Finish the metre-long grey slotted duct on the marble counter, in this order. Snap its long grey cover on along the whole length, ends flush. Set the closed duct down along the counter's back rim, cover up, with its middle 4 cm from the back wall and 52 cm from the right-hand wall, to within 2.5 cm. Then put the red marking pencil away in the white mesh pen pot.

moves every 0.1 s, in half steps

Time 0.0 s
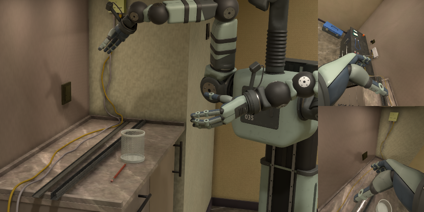C512 R451547700432573494501509600081t513490603i518589604m503590605r489590602e554510684 L529571578409501542537456582081t513510603i518411604m503411605r489410602e650550572

R501500502 L501498502
hold
Ri501500500r500491501
Rm501500500r500464495
Ri502500500m502500500r502447472
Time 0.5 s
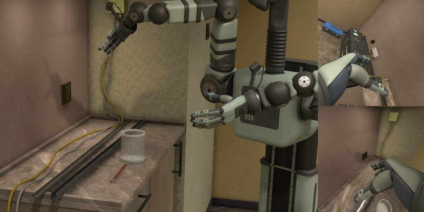C512 R451547700432573494501509600081t513490603i519589604m504590605r489564601e554510684 L529571578409501542537456582081t513510603i518411604m503411605r489410602e650550572

Rr502458456
Rr502482464
Rr501497483
Rr500499494
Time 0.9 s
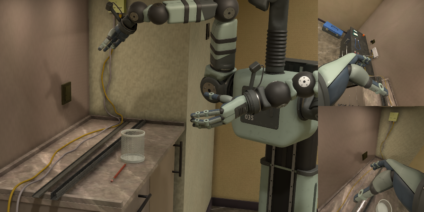C512 R451547700432573494501509600081t513489603i520589604m505590605r492534560e554510684 L529571578409501542537456582081t513510603i518411604m503411605r489410602e650550572

Ri500499501r500500495
R501502504500498500500t500503501i500494501m500496500 L501498504498500501500t500497501i500503501m500504500r500504500
R499508504501496497500t500507501i500490501m500493500 L500498508494500500500t500493501i500507501m500507500r500507500
R498516507503492497500t500510501i500490500m500490500e501502496 L500498513490502501500t500490501i500510501m500510500r500510500
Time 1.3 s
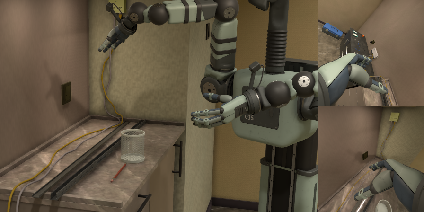C512 R450548700433574493499508600075t513494604i520580607m505584605r491534555e554510685 L529570579409502542537459583076t513505605i518417606m503416605r489415602e650550572

R494526508505486494500t500511500i500493499m500489500e500502494 L499496517484504501500t500489500i500510500m500511500r500510500
R493538511508480491500t500511500i500494499m500489500e497500497 L500494521477504501500t500490500i500510500m500511500r500511500
R489548512511474488500t500511500i500492500m500489500e492498502 L500492527470504503500t500490500i500510500m500511500r500511500
R488554514511472488500t500506500i500496500m500493500 L499492532468504504500i500503500m500502500r500506500
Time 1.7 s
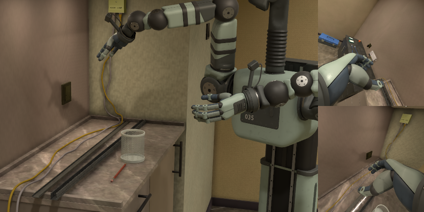C512 R449556702438578489486503599053t513506605i520572605m505572605r491534555e554510684 L528570582410508543540472587053t513494605i518428606m503428605r490428602e649549572

R488558514513470488500t500505500i500495500m500495500 L498492534465506502500t501481498i500510499m500505499r500504500
R488560514512468486500t500504500i500496500m500496500 L498492534465506502500t500499500i500501500m500502500
R487560512512468486500t500505500i500497500 L499494532465506502500t500494500i500504500m500504500
R487558512512468486500t501518497i500492499m500491498r500500498 L499492532463506503500t499506500i500498500m500501500
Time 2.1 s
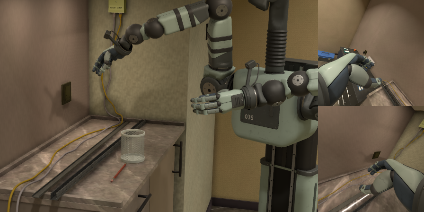C512 R446569704449584483464497593042t513512605i520567606m505566605r491534555e549509688 L528569589412517544544495590040t513485604i518433605m503432605r490431602e647547573

R487558512513468488500t500501500i500499500m500499500r500500501 L499492532463506503500
R487560512513468488500m500502500r500500501e463504503 L499492532465506503500
R487560512512470486500e462512485 L500492534465504502500
R488558510512470486500e458516473 L500492534465504502500
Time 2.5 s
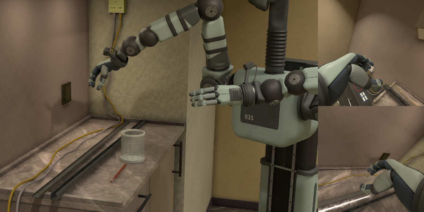C512 R444582706462591481443493582038t513514604i520565605m505565605r491534556e541510689 L528568595413527541547520586044t512489604i518432605m503432605r490431602e645545573

R488558510513468488500e456518472 L499492532465506502500
R489558512513468488500e451518484 L499492532465506502500
R487558512512470486500e448516502 L500494534465506502500
R487558512512470486500 L501492535466506504500
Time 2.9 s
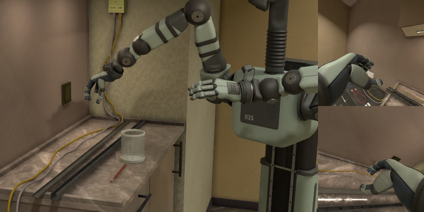C512 R441596708478596483423493564040t513513605i520566605m505566605r491534556e531513686 L527567602414537536550544574044t512489604i518432605m503432605r490431602e643543574

R487560512513468488500 L500492534465506502500
R488560510513468488500 L500492534465506502500
R488560508513468488500 L500492534463506503500
R488560508512468486500 L499494532465506503500
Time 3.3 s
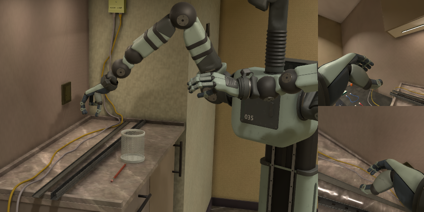C512 R439609710490599489410496543040t513513605i520566605m505566605r491534556e520517690 L527565609415544529552563558044t512489604i518432605m503432605r490431602e640542575

R488558510512470486500 L500494534465506503500
R490560509511474488500 L502492533466506504500
R492560507510476491500 L502492533466506504500
R495560506506482494500 L502494533465506502500
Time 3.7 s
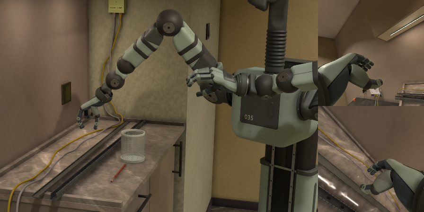C512 R437621712499600495404501527040t513513605i520566605m505566605r491534556e509523692 L526565615415548522553575541044t512489604i518432605m503432605r490431602e637540575

R497558503505488494500 L502494533465506502500
R499552503503492497500 L502494533465506503500
R501542502 L502494533465506502500
R504530501 L502492533463506503500
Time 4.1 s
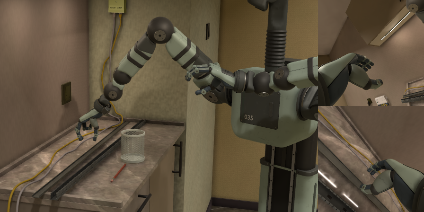C512 R436633712502600498402503521040t513513605i520566605m505566605r491534556e502530693 L526564622415552511553584515044t512489604i518432605m503432605r490431602e634538577

R504518501500500500500 L502492533463504503500
R502510499 L501494531466504504500
L501494531468506504500
L502496527471506501500
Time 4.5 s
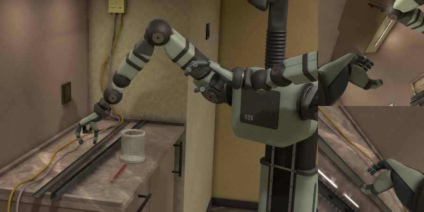C512 R436636712502600498402503520040t513513605i520566605m505566605r491534556e500532693 L525562628414551501551585491044t512489604i518432605m503432605r490431602e630534579

L503494522475504501500e490492507
L503496518482502502500
L504498511488502502500
hold
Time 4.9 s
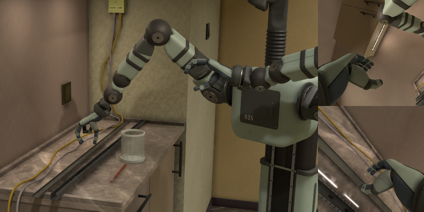C512 R436635712502600498402503520040t513513605i520566605m505566605r491534556e500532693 L525562631414551496550584480044t512489604i518432605m503432605r490431602e628532581

hold
L504498501500500500500
hold
R504496501
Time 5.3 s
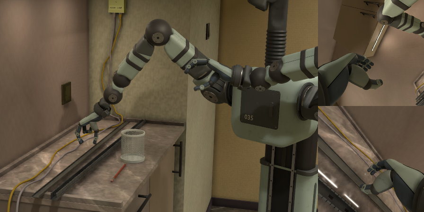C512 R436635712502600498402503520040t513513605i520566605m505566605r491534556e500532693 L525562631414551496550584479044t512489604i518432605m503432605r490431602e628532581

R507496502
hold
hold
R502498499t500501500i500499500
R502506499t500503500i500497500m500497500
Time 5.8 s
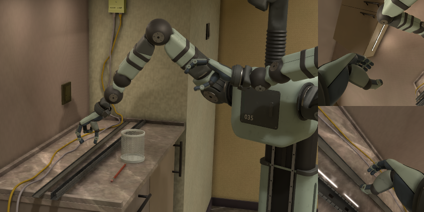C512 R436635712502600498402503520039t513514605i520565605m505566605r491534556e500531693 L525562631414551496550584479044t512489604i518432605m503432605r490431602e628532581

R503516497501500502500t500508499i500496499r500500499
R505530496t500501500i500499500m500499500r501500500
R505536496501500502500t500502500i500498500m500499500r501500500
R505534496t500498500i500500501r500500501
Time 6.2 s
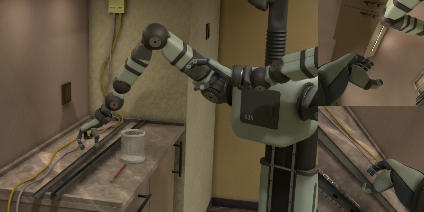C512 R437642711501600498402502521032t513518604i520562605m505563605r492534555e497535692 L525562631414551496550584480044t512489604i518432605m503432605r490431602e628532581

R503526497r499500500
R504518499501500502500i500501500
R502510499
hold
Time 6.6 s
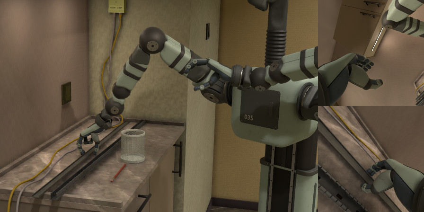C512 R437646711501600498402501521034t513516604i520563606m505563605r491534555e495538692 L525562631414551496550584480044t512489604i518432605m503432605r490431602e629532581

R503498501
Rt500501500i500498500m500499500
Rt500504500i500495500m500496500
Ri500495500
Rt500504500i500494499m500496500
